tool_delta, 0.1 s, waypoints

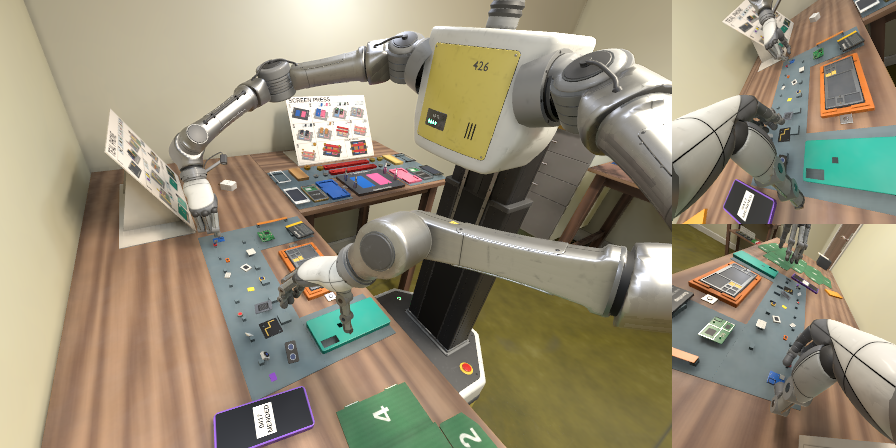R -294 500 706, 13 99 4, 38 -2 -93, 16, tips 16 27 122, 18 71 124, 7 47 80, -10 43 72. L 4 435 390, 0 100 0, 87 0 -50, 104, tips 9 10 133, 25 -112 135, 6 -113 135, -11 -113 131. Base. Camera 528, 4 54 84, 100 -7 0

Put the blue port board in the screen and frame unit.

R500500500500500501494t501505500i500497500m500500500r500500500 L500500500 B500500500
